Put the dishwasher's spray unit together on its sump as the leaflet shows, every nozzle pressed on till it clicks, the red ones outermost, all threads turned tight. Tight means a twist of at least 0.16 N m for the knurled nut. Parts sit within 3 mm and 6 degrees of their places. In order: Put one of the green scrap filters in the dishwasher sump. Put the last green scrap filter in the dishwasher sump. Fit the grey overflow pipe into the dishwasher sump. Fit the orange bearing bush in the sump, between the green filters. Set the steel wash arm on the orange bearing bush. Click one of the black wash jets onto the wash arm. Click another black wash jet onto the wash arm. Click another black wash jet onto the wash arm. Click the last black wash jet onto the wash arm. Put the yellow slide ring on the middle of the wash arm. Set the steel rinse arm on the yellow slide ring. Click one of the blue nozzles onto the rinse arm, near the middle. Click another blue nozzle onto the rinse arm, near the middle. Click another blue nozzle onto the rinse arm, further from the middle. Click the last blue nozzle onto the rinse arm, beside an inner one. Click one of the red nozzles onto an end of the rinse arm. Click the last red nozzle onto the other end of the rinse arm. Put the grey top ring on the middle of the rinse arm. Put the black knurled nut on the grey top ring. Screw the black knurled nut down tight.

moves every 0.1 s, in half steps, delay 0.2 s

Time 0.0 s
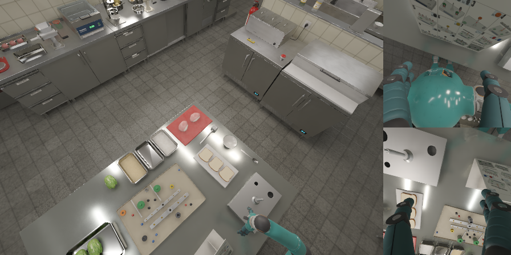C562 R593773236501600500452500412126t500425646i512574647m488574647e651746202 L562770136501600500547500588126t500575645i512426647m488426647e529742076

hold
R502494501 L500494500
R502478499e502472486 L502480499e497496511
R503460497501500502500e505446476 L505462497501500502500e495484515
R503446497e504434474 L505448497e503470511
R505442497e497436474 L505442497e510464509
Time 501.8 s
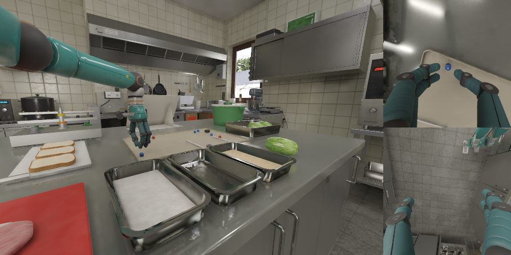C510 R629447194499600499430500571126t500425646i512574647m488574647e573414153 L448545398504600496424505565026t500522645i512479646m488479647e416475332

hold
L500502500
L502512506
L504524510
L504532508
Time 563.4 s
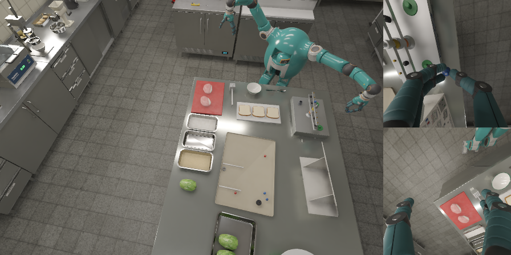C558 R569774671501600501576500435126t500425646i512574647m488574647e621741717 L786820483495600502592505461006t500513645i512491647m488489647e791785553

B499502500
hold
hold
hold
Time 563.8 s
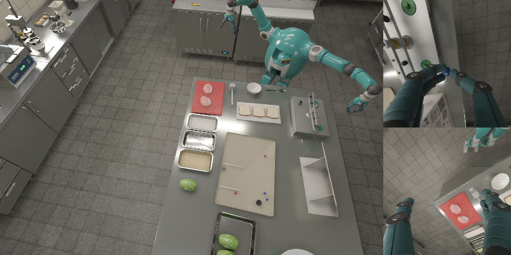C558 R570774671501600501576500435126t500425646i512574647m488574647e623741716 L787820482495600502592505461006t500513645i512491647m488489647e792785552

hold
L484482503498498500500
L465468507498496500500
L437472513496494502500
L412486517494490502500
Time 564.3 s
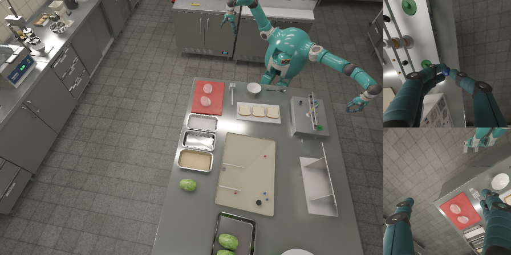C558 R570774671501600501576500435126t500425646i512574647m488574647e623741716 L785819483495600501592505462006t500513645i512491647m488489647e793784553

L404502525494488502500
L403512531494490502500
L405524533494490502500
L409532535494488504500
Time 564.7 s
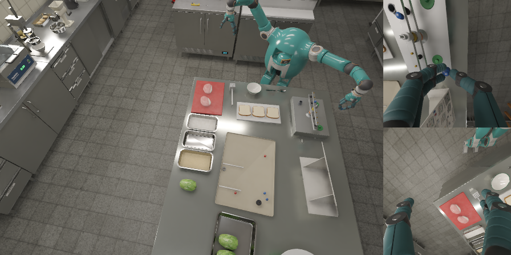C558 R570774671501600501576500435126t500425646i512574647m488574647e623741716 L768816486495600497594504468006t500513645i512491647m488489647e795784554

L415542538494488504500
L427550535494490504500
L450552526496494504500
L473546516498496504500
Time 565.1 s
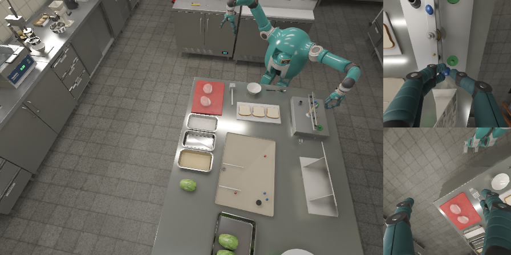C558 R570774671501600501576500435126t500425646i512574647m488574647e623741716 L749823494494599492597504475006t500513645i512491647m488489647e797785555

L490526505500498502500
hold
L500500500
hold
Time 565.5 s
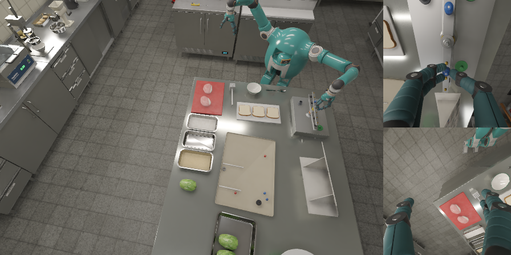C558 R570774671501600501576500435126t500425646i512574647m488574647e623741716 L741832498493599489598505479006t500513645i512491647m488489647e798787555

L500504500498500500500
L500522504488500503500
L499540508477500506500
L499536508482500505500
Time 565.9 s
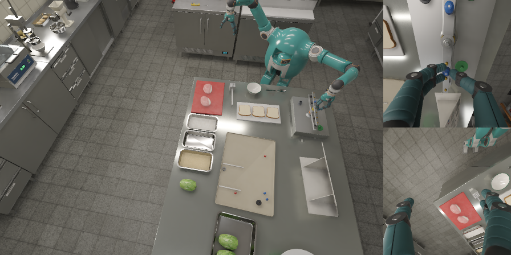C558 R570774671501600501576500435126t500425646i512574647m488574647e623741716 L741833498493599488598505478006t500513645i512491647m488489647e799787555

L500522504
L498512500
L498506498
L500504498
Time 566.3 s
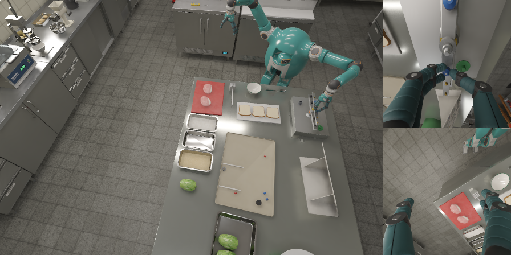C558 R570774671501600501576500435126t500425646i512574647m488574647e623741716 L741839499490597478597505478006t500513645i512491647m488489647e804785559

L502504498
L500504496
L498504494
L498502494
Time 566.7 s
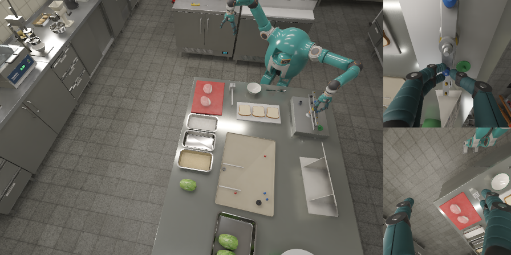C558 R570774671501600501576500435126t500425646i512574647m488574647e623741716 L741840499490597478597505478006t500513645i512491647m488489646e804786559

L498502494502500498500
L499502492512500497500
L499504492524500496500
L498506494533500494500
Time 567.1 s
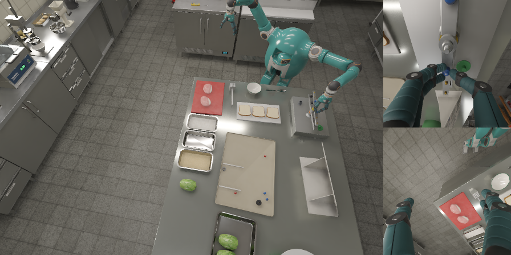C558 R570774671501600501576500435126t500425646i512574647m488574647e623741716 L741840498491598480597505478005t500513645i512491647m488489646e803786558

L498506496531500492500
L500506498520500496500
hold
hold
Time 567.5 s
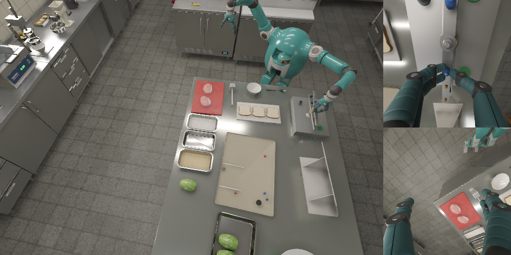C558 R570774671501600501576500435126t500425646i512574647m488574647e623741716 L740840497495600500598505479005t500512645i512491647m488490646e794791552

L500506502500500498500t500493497i500506497m500506498
L500510502t500488494i500510495m500510496
L500512502t500484493i500512494m500512495
L500514500
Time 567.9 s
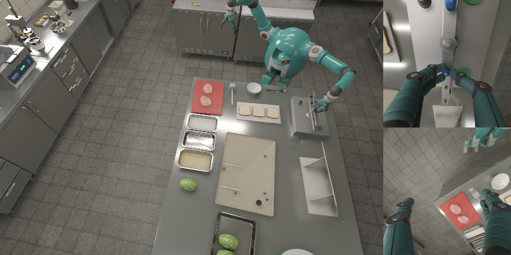C558 R570774671501600501576500435126t500425646i512574647m488574647e623741716 L741841497495600502598505479004t500512645i512491646m488490646e793792551

L500518500m500512495
L500520502
L500522502
L500518500
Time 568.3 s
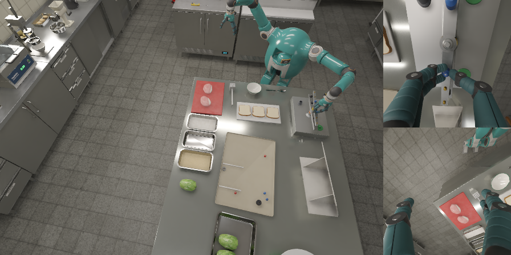C558 R570774671501600501576500435126t500425646i512574647m488574647e623741716 L741842497495600502598505480003t500511644i512492646m488490646e793792551

hold
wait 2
L502522502
L502526502t500485493i500510497
Li500511496
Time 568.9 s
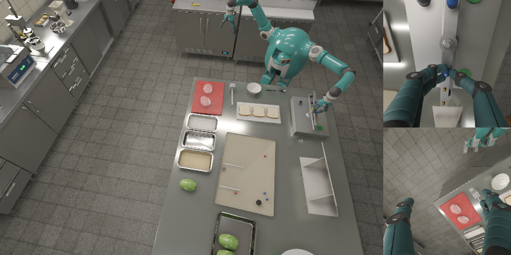C558 R570774671501600501576500435126t500425646i512574647m488574647e623741716 L740842497495600501598505480003t500512644i512493645m488490645e793793551

hold
hold
L500516502496500500500t500486494i500510497m500511496
L500508502490502499500t500488495i500508497m500509497
L502500502492502499500t500490496i500507498m500508497
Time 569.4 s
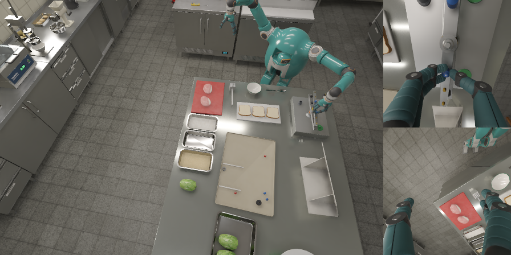C558 R570774672501600501576500435126t500425646i512574647m488574647e623741716 L740843497494600501598506480003t500512644i512493645m488490645e793793551

L502492502m500508497
L500488502t500491496i500506498m500507497
L500490502t500491497
L500494500t500492497m500507498
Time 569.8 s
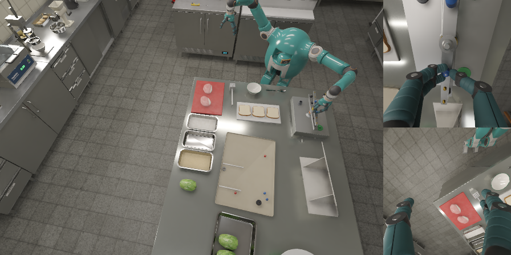C558 R570774671501600501576500435126t500425646i512574647m488574647e623741716 L741842497494600497598505479003t500512645i512493646m488490646e796791553

Lm500507498
hold
hold
L502510500500492500500
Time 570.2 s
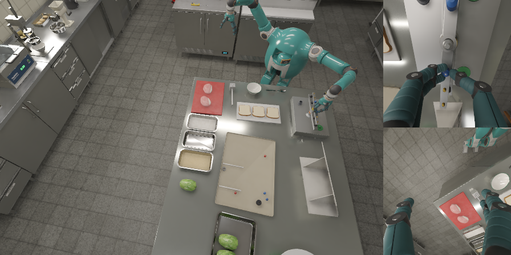C558 R570774671501600501576500435126t500425646i512574647m488574647e623741716 L741840498494600497598505479004t500512645i512492646m488490646e795791553

L504518498500488500500i500506498
L504516498500490500500t500493497
L502510500
L502504500
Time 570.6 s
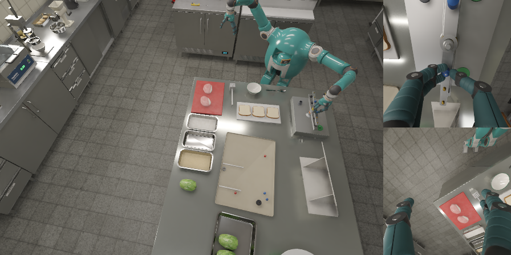C558 R570774671501600501576500435126t500425646i512574647m488574647e623741716 L741842497494600496598505483004t500512645i512493646m488490647e796791553

L502498500
L502496502
hold
hold
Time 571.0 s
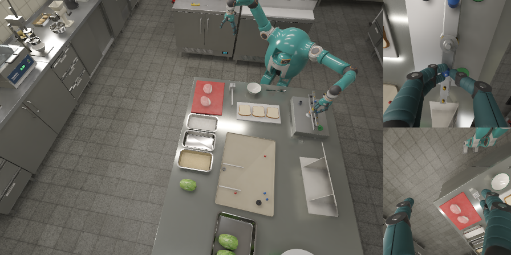C558 R570774671501600501576500435126t500425646i512574647m488574647e623741716 L741842497494600496599505485004t500512645i512493646m488490647e796791553

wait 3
L500502500
hold
hold
Lt500496499i500503499m500503499
Lt500501500i500501500m500501500
L500502500t500502500i500498500m500498500
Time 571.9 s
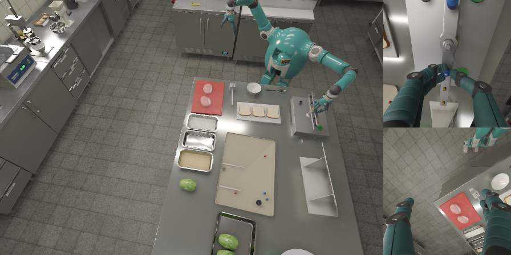C558 R570774671501600501576500435126t500425646i512574647m488574647e623741716 L741841497494600496599505485004t500512645i512493646m488490646e796791553

Lt500503500i500497500m500497500
Lt500503500i500496500m500496500
Lt500508500i500488500m500492500
Lt500508500i500486500m500491500
